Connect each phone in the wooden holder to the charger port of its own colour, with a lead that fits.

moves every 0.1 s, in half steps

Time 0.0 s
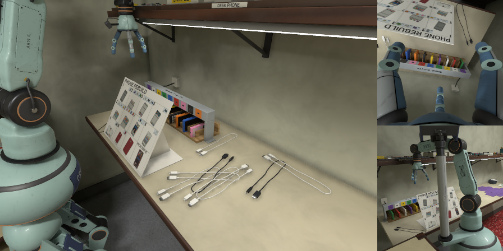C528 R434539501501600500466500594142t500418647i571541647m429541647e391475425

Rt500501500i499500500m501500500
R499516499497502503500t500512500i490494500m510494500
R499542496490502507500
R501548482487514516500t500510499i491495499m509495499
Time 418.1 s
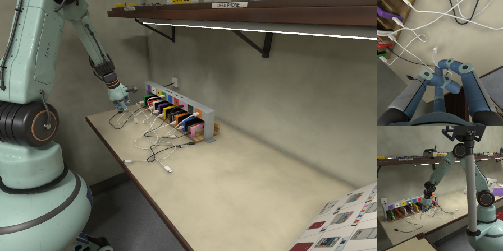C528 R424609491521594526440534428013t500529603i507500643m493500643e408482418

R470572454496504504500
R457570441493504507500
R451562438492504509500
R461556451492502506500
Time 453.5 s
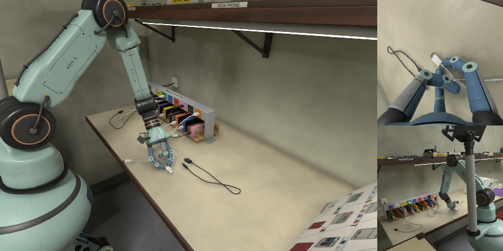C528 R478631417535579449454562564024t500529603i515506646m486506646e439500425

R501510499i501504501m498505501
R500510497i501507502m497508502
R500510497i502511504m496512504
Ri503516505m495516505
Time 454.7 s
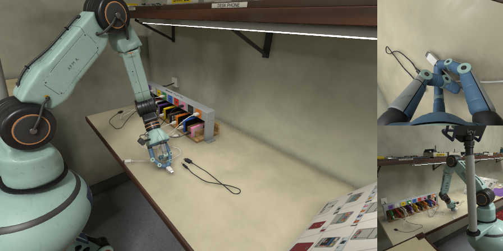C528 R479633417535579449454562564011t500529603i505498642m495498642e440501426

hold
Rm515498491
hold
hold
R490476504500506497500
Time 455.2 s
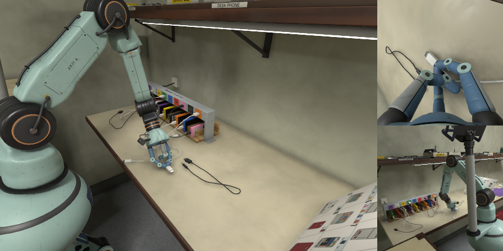C528 R478632417535579449455562564011t500529603i505497641m495497641e440501426

R476450507500514497500
R451438510503530497500
R429440509506546500500
R414452508506556500500
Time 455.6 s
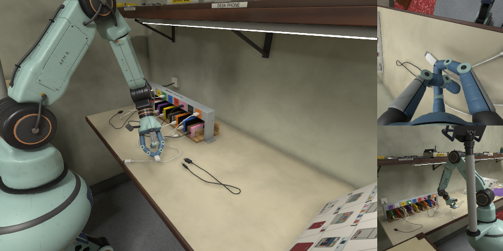C528 R466619419523580444474560575011t500529603i505497641m495497641e432493421

R407464507507562501500
R405478508507564501500
R405486508506564503500
R404490512504564504500
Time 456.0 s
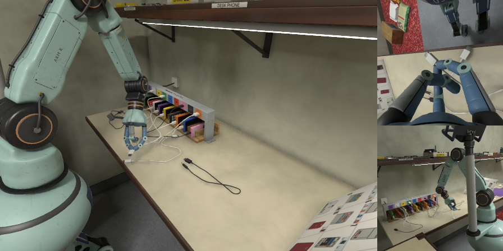C528 R448615420500582443506557582011t500529603i505497641m495497641e427488418

R400492517504564504500
R397494522504564504500
R394498528503564506500
R392500537501564504500
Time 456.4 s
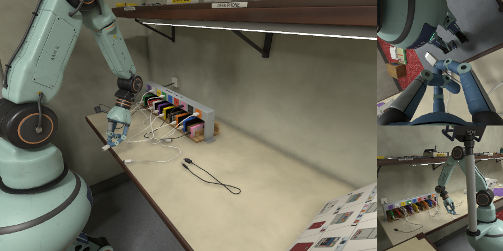C528 R422614426470583453545555570011t500529603i505497641m495497641e423486417

R392500545500562506500
R393502552500558506500
R399504555499554504500
R413504552497546503500
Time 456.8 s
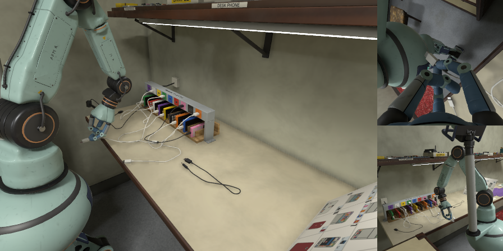C528 R402614436454582467566557549011t500529603i505497641m495497641e419485418

R430504543497538503500
R449502532499528504500
R465502524500518503500
R480502514501510501500
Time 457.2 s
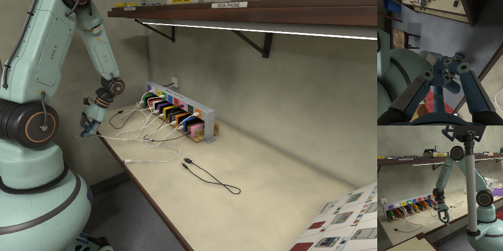C528 R389615444447581476574558533011t500529603i505497641m495497641e416486421

hold
R499500501500502500500
R500500500
hold
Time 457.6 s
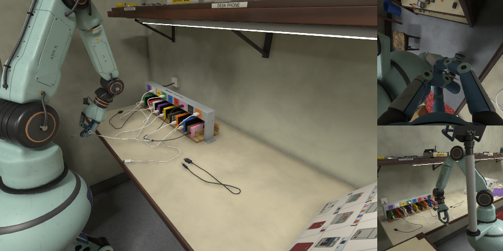C528 R389615445446581477575558532011t500529603i505497641m495497641e415486421

hold
hold
hold
hold
hold
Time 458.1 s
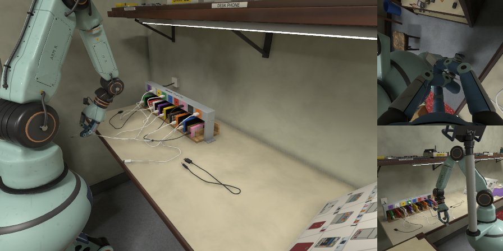C528 R389615445446581477575558532011t500529603i505497641m495497641e415486421

R488496524500520500500
R474492550501542499500
R467490565503554497500
R467488571501558496500
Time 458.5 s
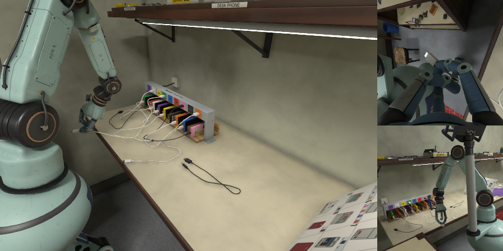C528 R384613454443582492581557513011t500529603i505497641m495497641e414485420

R473484577501562496500
R478482579504564496500
R485482578506564494500
R491482578506564494500
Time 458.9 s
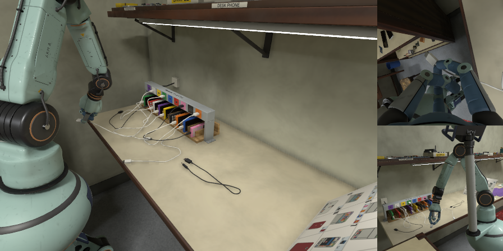C528 R380610471449584518581554476011t500529603i505497641m495497641e409482417

R497480581506564494500
R504478582506564494500
R511476583507564493500
R515474585507564493500
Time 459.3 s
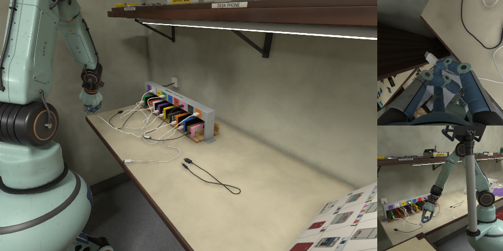C528 R381606489467585542564552443011t500529603i505497641m495497641e404480415

R518474585506564494500
R522474586506566497500
R528474589506566497500
R531474589506564497500
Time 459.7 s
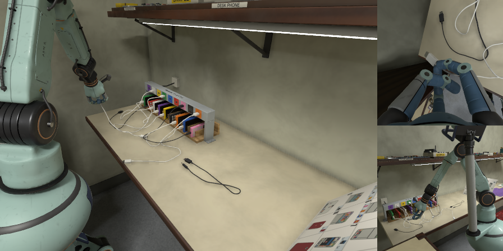C528 R387601508493584554532553422011t500529603i505497641m495497641e400482419

R535476587504564499500
R539478589504564501500
R543484590504564501500
R548490589504566501500
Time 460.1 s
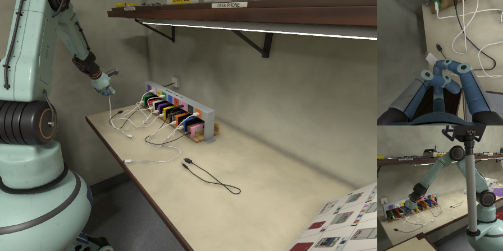C528 R396597526518582554493555417011t500529603i505497641m495497641e397488428

R553496591503566500500
R559504591503564500500
R568514591504560501500
R573520588507554501500
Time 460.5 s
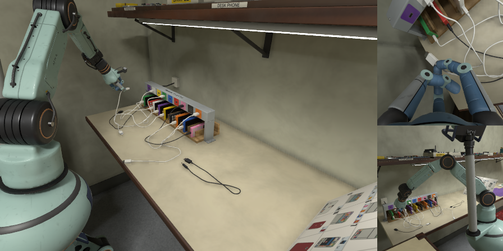C528 R409597545540582541456556430011t500529603i505497641m495497641e395502444

R570524577509542503500
R563522561507530501500
R551518545508520500500
R539514532507512499500
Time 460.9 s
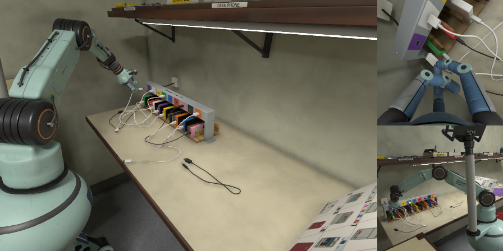C528 R422602558548581534439558446011t500529603i505497641m495497641e397519456

R521508518
R507504507
R501500501
hold
